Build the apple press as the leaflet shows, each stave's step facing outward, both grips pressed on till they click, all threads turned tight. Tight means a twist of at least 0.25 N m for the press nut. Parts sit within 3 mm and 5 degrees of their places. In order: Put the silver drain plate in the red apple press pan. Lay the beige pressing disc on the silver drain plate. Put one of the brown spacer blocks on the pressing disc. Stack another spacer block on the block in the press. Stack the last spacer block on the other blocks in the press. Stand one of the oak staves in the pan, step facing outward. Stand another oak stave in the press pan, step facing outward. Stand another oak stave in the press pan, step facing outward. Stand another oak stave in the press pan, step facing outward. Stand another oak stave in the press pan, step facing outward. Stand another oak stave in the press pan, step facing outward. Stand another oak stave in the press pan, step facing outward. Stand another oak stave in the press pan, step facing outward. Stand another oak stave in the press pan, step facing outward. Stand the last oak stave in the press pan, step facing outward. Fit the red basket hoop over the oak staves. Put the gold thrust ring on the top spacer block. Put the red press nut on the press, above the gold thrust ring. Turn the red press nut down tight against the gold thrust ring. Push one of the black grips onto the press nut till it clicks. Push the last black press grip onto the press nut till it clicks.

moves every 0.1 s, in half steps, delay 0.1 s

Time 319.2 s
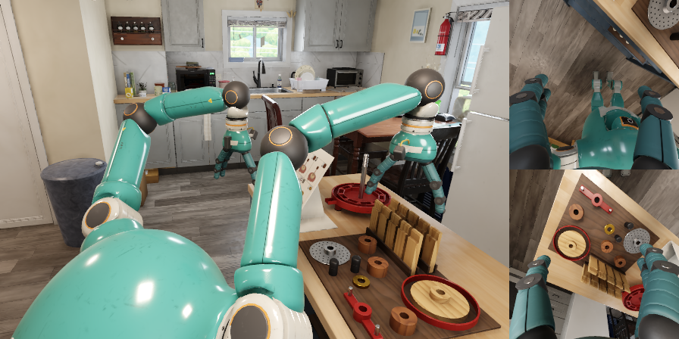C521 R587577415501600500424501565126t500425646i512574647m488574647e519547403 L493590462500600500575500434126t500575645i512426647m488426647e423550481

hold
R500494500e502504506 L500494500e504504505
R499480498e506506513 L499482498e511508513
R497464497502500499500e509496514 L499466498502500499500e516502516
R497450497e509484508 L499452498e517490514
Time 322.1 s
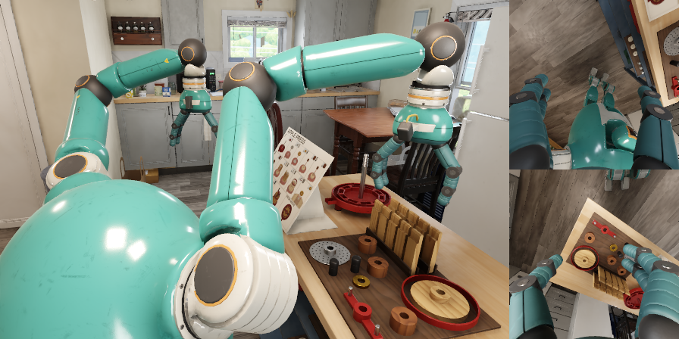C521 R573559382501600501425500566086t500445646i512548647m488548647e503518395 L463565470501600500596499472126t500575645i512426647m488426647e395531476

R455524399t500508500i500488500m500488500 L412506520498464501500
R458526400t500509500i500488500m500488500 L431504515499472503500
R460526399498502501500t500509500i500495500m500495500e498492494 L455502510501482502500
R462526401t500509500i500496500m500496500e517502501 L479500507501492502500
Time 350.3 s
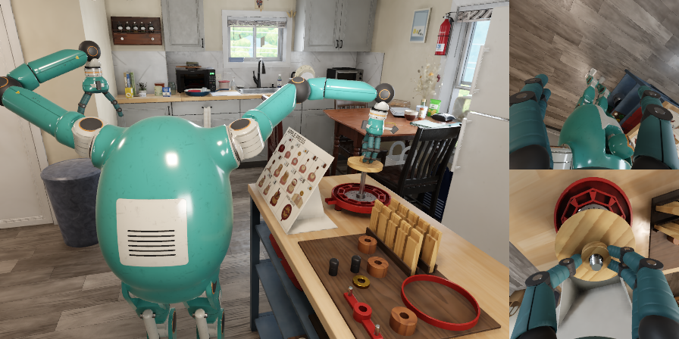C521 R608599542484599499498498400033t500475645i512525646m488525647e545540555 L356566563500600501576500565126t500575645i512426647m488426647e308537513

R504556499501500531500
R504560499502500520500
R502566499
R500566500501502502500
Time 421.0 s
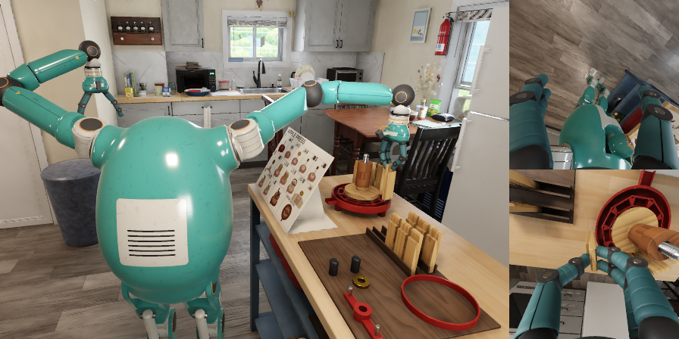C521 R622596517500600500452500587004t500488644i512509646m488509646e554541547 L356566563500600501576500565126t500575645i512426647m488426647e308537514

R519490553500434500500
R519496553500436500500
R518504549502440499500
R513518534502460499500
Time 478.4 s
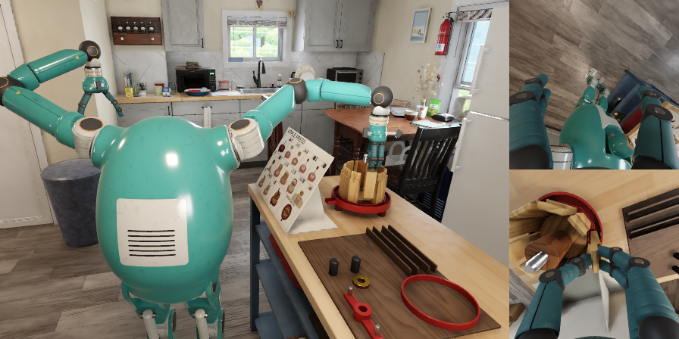C521 R607598520500600499495499400004t500491645i512511646m488511646e542540557 L356566563500600501576500565126t500575645i512426647m488426647e308537513

hold
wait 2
R501508508498502501500
R501518516498504501500
R501528516497502499500
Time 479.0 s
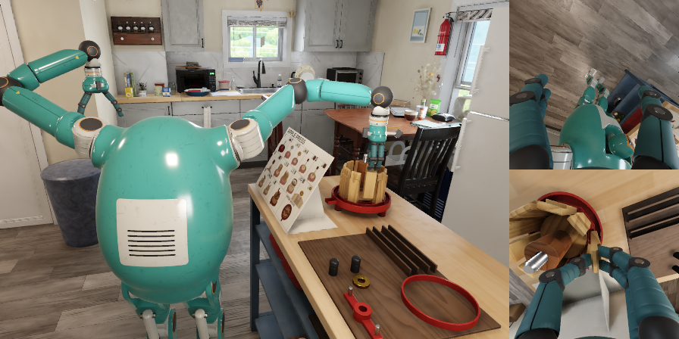C521 R607599521500600499494499400004t500491645i512511646m488511646e542541557 L356566563500600501576500565126t500575645i512426647m488426647e308537513

R501530510497502499500
R502528506
R501524502
R500522500
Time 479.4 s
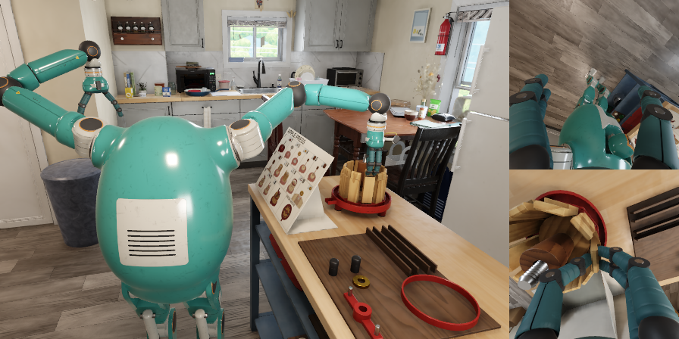C521 R607605523501600497492497400004t500491645i512511646m488511646e541544559 L356566563500600501576500565126t500575645i512426647m488426647e308537513

R500520500
R498512501
hold
R500502500
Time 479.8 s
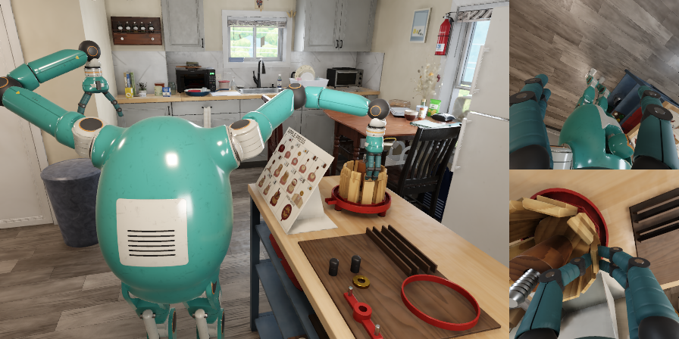C521 R607609523501600497493497400004t500490645i512511646m488511646e541545560 L356566563500600501576500565126t500575645i512426647m488426647e308537513

hold
Rt500520489i500482492m500483492
Rt500507497i500494498m500494498
Rt500499500i500501500m500501500
Rt500498500i500502500m500502500
Rt500498500i500503500m500503500
hold
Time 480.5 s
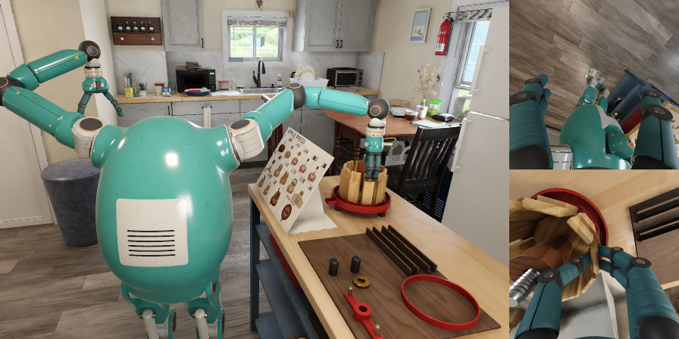C521 R607609523501600497493497400008t500488645i512513647m488513646e541545560 L356566563500600501576500565126t500575645i512426647m488426647e308537513

Rt500499500
hold
Rt500498500m500498500
R500500500
hold
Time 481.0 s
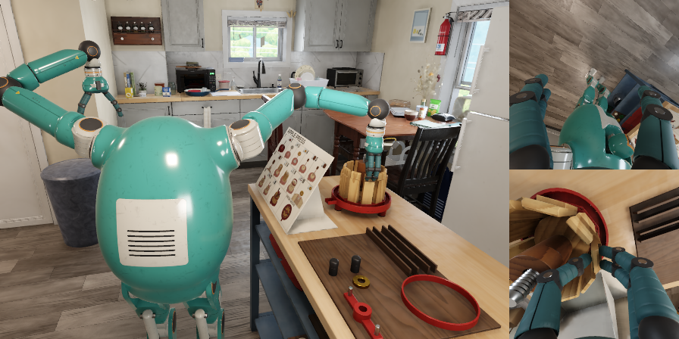C521 R607609523501600498492498400010t500488645i512515647m488515646e541545560 L356566563500600501576500565126t500575645i512426647m488426647e308537513

hold
hold
R500484500t500497500i500501500m500502500
R501468497t500496500
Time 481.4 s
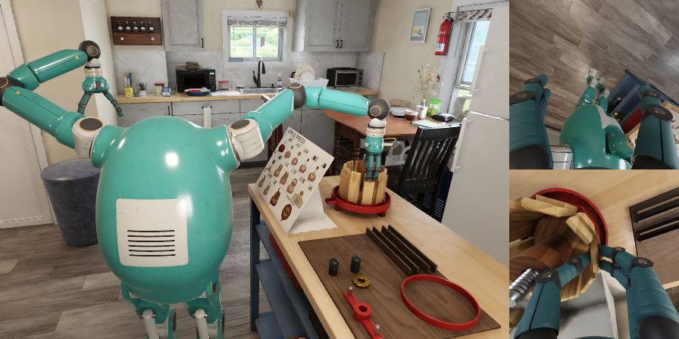C521 R607609523501600498492498400010t500487645i512515647m488513646e541545560 L356566563500600501576500565126t500575645i512426647m488426647e308537513

R501464489i500501500
R502466474500502500500t500496500i500504500m500504500
R506478452500506500500t500488500i500512500m500512500
R507494431500508500500t500481500i500520500m500520500
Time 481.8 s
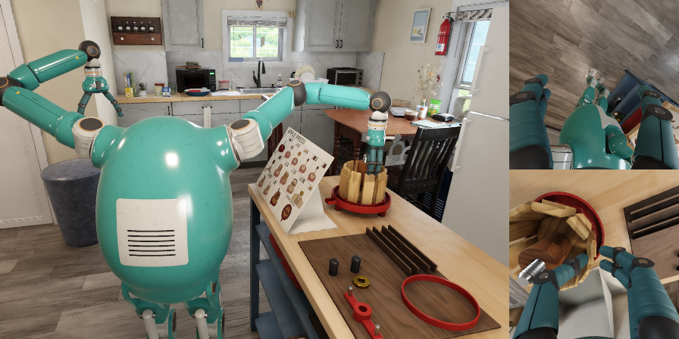C521 R607601520501600497492498400017t500483645i512516647m488516646e542542558 L356566563500600501576500565126t500575645i512426647m488426647e308537513

R509504411500512500500t500475500i500525500m500526500
R510508400500512500500t500473500i500527500m500528500
R510510394500512500500t500476500i500528500m500528500
R512510393500512500500t500472500i500524500m500526500
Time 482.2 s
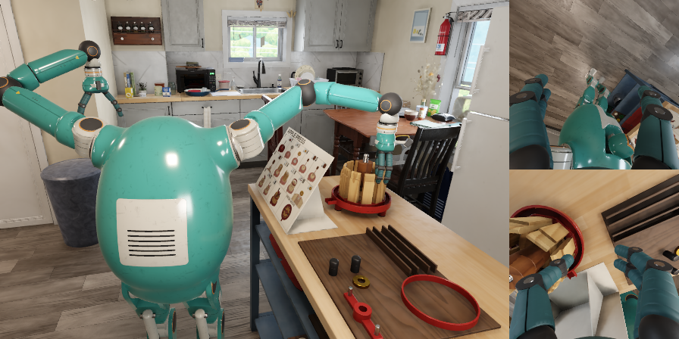C521 R609601502501600498484498401068t500457646i512542647m488542647e551541550 L356566563500600501576500565126t500575645i512426647m488426647e308537513

R512512393500514500500t500476500i500524499m500519500
R511514396500514500500i500515499m500513500
R511516396500512500500i500508499m500508499
R510520394500512500500
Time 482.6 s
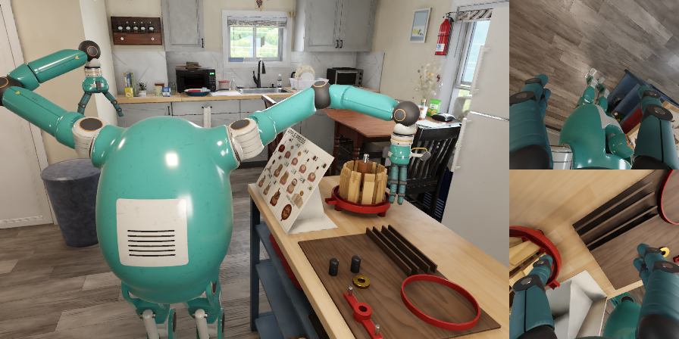C521 R612604479500600498474498403126t500426646i512572647m488570647e562541535 L356566563500600501576500565126t500575645i512426647m488426647e308537513

R511524396499512498500
R512528398499514498500
R510532400502514499500m500501500
R510536400500512500500
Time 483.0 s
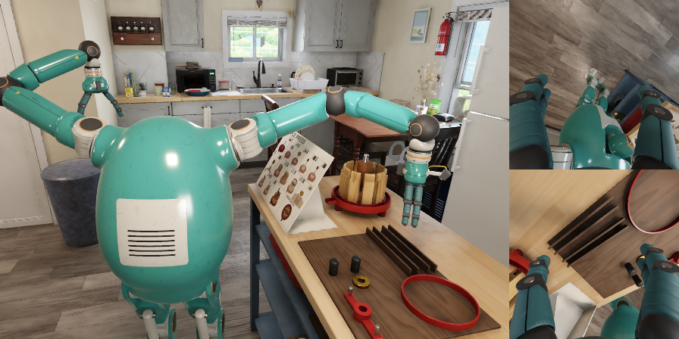C521 R614609456500600499465499406126t500425646i512574647m488573646e571543516 L356566563500600501576500565126t500575645i512426647m488426647e308537513

R510538400499512498500
R509536403499512498500
R510536400499514498500
R511538402499512498500
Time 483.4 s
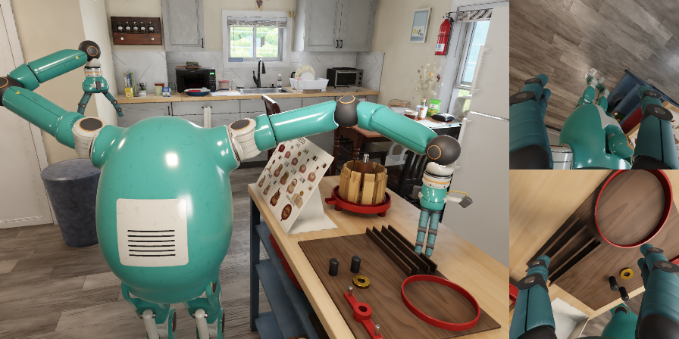C521 R617617434500600499456499410126t500425646i512574647m488574646e575548495 L356566563500600501576500565126t500575645i512426647m488426647e308537513

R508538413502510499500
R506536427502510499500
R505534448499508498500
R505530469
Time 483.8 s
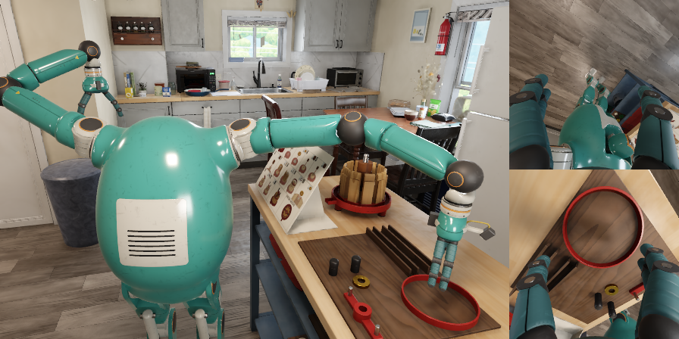C521 R619625415500600501449500414126t500425646i512574647m488574646e573556472 L356566563500600501576499565126t500575645i512426647m488426647e308537513

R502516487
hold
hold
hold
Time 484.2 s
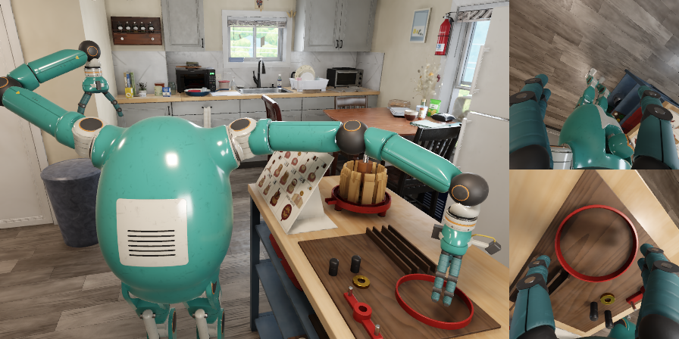C521 R619629411500600500447500415126t500425646i512574647m488574646e571559467 L356566563500600501576500565126t500575645i512426647m488426647e308537513

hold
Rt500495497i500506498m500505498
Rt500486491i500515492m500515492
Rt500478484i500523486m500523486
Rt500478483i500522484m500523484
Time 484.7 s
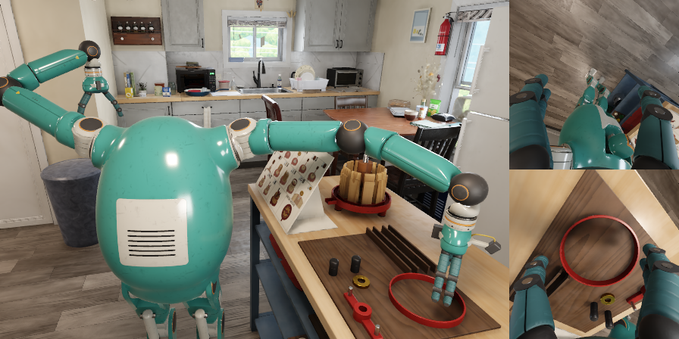C521 R619629411501600500448500415126t500419643i512580644m488579644e572559467 L356566563500600501576500565126t500575645i512426647m488426647e308537513

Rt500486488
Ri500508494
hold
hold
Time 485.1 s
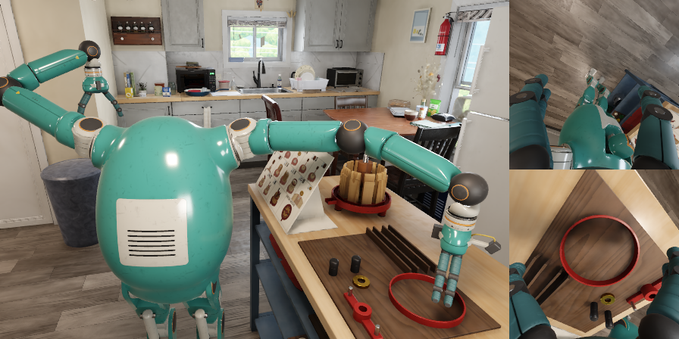C521 R619629411501600500448500415126t500399626i512601630m488601629e572558467 L356566563500600501576500565126t500575645i512426647m488426647e308537513

R490498503500512500500
R480496504500524500500
R478496505500522500500
R480498504500518500500
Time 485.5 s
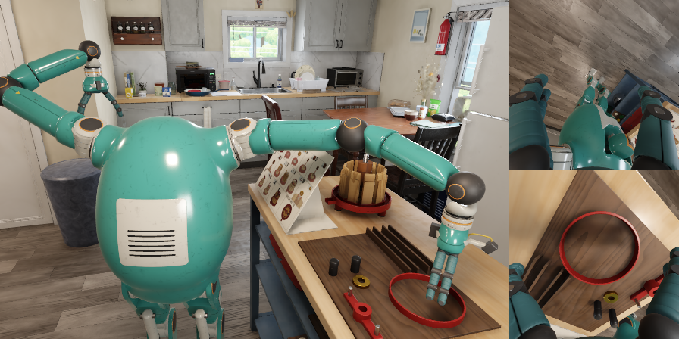C521 R617629411501600500440500420126t500398626i512603629m488601629e572557470 L356566563500600501576500565126t500575645i512426647m488426647e308537513

R480504504500520500500
R478506505500522500500
R484504503501516502500
hold
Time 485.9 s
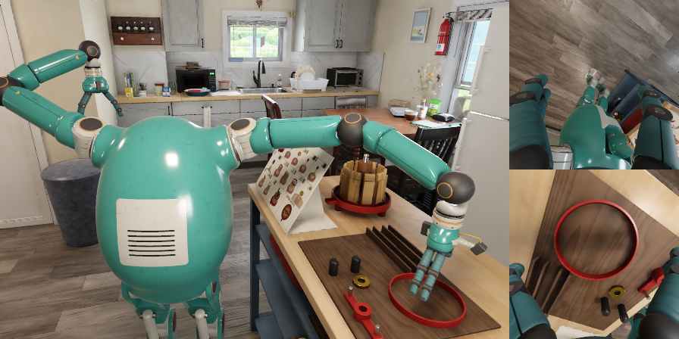C521 R612629412501600500429501430126t500398626i512603629m488601629e573555474 L356566563500600501576500565126t500575645i512426647m488426647e308537513

hold
hold
hold
R501512502
R501526502
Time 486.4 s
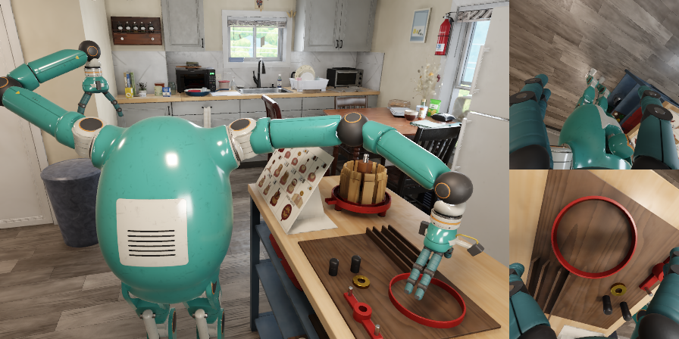C521 R612629412500600500427500432126t500398626i512603629m488601629e573555474 L356566563500600501576500565126t500575645i512426647m488426647e308537513

R500540500
R499548498
R500550500
R500546500t500504504i500495503m500495503
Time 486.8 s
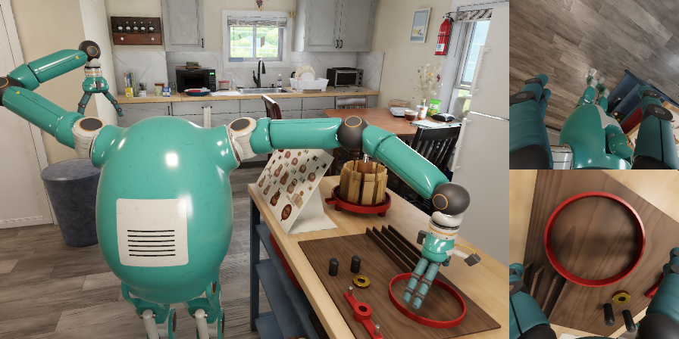C521 R612637413500600500427500432126t500398626i512603629m488601629e573558472 L356566563500600501576500565126t500575645i512426647m488426647e308537513

R500534500t500505505i500494504m500494504
R500522500t500505504m500494503
R500510500t500507505i500496502m500494503
R500504500t500506505i500496502m500495503
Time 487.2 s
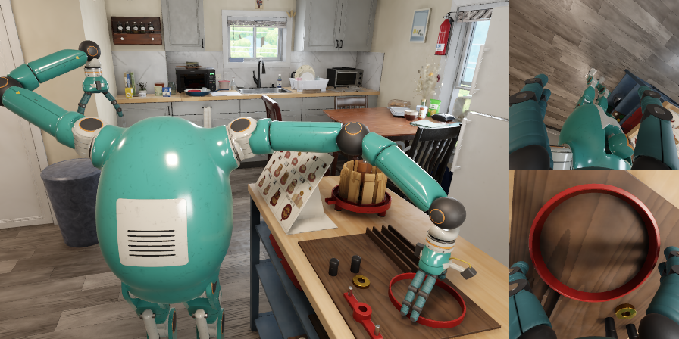C521 R612645413500600500427500432126t500403630i512597632m488596633e573561471 L356566563500600501576500565126t500575645i512426647m488426647e308537513

Ri500496502m500494504
Rt500504503i500496502m500499500
Rt500499499i500496502
Rt500506504i500498501m500496503
Rt500516509i500491505m500487507
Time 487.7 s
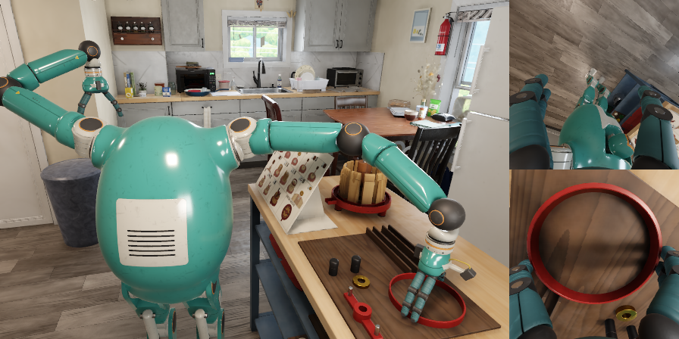C521 R612646412500600500427500432126t500407633i512592635m488592635e573561470 L356566563500600501576500565126t500575645i512426647m488426647e308537513

Rt500528513i500483509m500479510
R500498500t500530512i500479510m500476511
R500486500t500530512i500479510m500475511
R500470500t500530512i500479510m500475511
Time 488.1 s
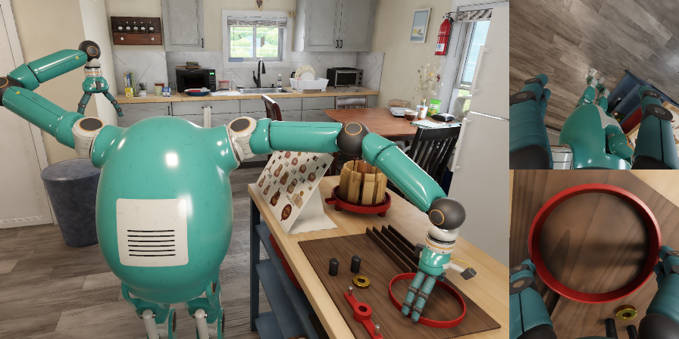C521 R612645413500600500427500432126t500410636i512591635m488590636e573561470 L356566563500600501576500565126t500575645i512426647m488426647e308537513

R500456506m500474511
R499450517
R499454536500498500500
R499458557
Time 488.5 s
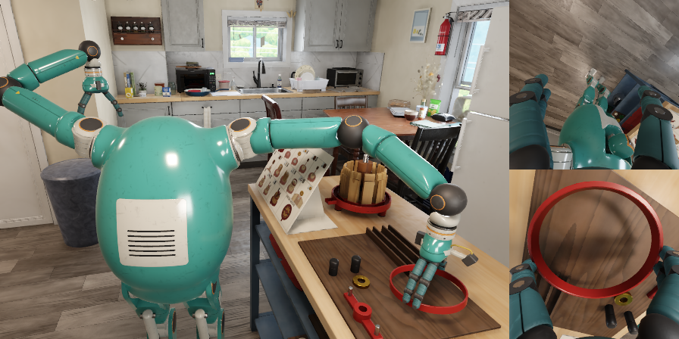C521 R611636414500600499427500432126t500411637i512592635m488590636e574557474 L356566563500600501576500565126t500575645i512426647m488426647e308537513

R501458582502498499500t500527510i500476510
R497456591500498500500t500528506i500474509m500475508
R499456597501496502500t500527504i500476508m500477507
R499472563t500482497i500494500m500497499
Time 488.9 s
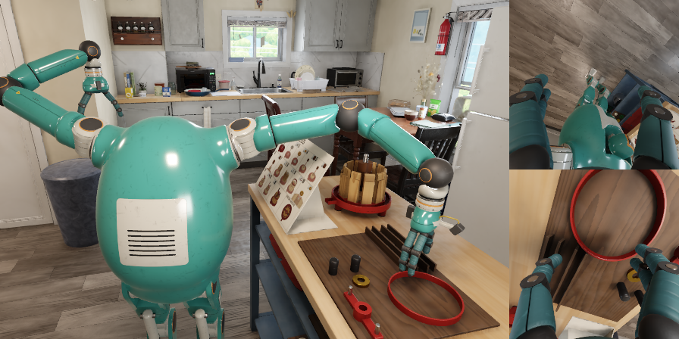C521 R611627432501600500428500430095t500448650i512562648m488558649e575549492 L356566563500600501576500565126t500575645i512426647m488426647e308537514

R498490521t500478495i500504497m500508496
Rt500482494m500511496
Rt500499496i500500498m500501498
R500500500500500500500t500508498
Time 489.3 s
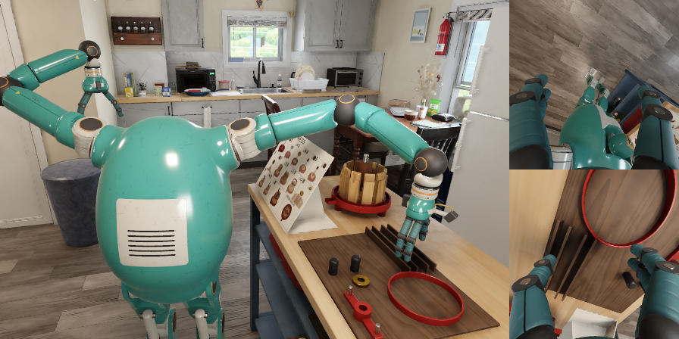C521 R611624438500600500429500430110t500434646i512561647m488560647e574547500 L356566563500600501576500565126t500575645i512426647m488426647e308537514

R500500500t500511500i500496500
R500500500t500508500i500495500m500496500
Rt500503500i500494500m500495500
Rt500501500i500495500m500495500
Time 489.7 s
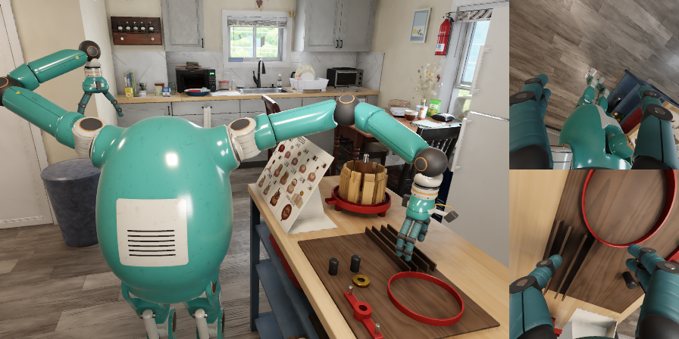C521 R611624438500600500429500430095t500444645i512555647m488555647e574547500 L356566563500600501576500565126t500575645i512426647m488426647e308537513

Rt500502500i500495500m500495500
Rt500503500i500495500m500495500
Rt500504500i500495500m500495500
Rt500504500i500495500m500495500
Rt500504500i500495500m500495500
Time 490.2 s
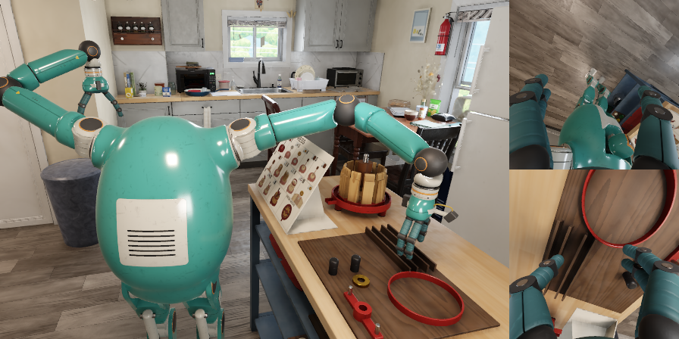C521 R611624438500600500429500430085t500446645i512548646m488548647e574547500 L356566563500600501576500565126t500575645i512426647m488426647e308537513

Rt500504500i500495500m500495500
Rt500504500i500495500m500495500
Rt500504500i500495500m500495500
Rt500504500i500495500m500495500
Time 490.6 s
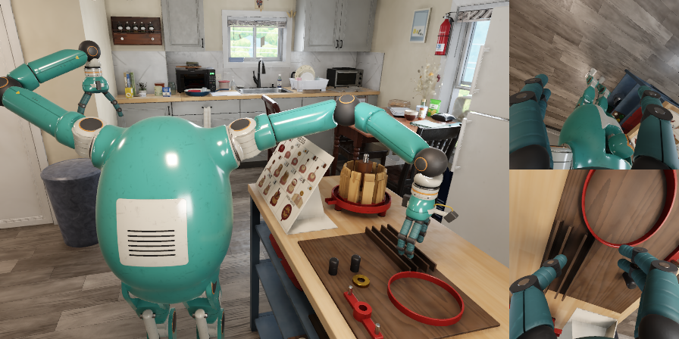C521 R611624438500600500429500430075t500451645i512543646m488543647e574547500 L356566563500600501576500565126t500575645i512426647m488426647e308537513

Rt500504500i500495500m500495500
Rt500504500i500495500m500495500
Rt500505500i500495500m500495500
Rt500505500i500495500m500495500
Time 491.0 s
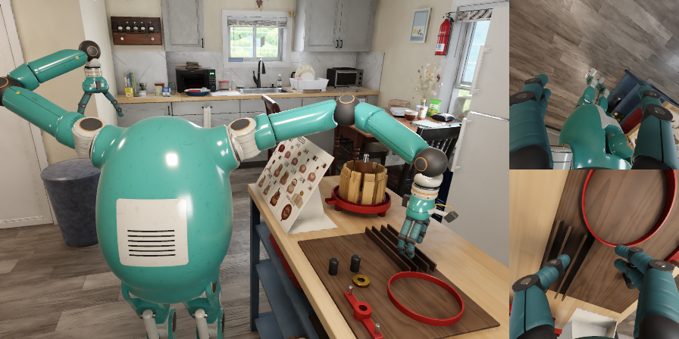C521 R611624438500600500429500430064t500456645i512537646m488537647e574547500 L356566563500600501576500565126t500575645i512426647m488426647e308537513

Rt500505500i500495500m500495500
Rt500505500i500495500m500495500
Rt500505500i500495500m500495500
Rt500505500i500495500m500495500
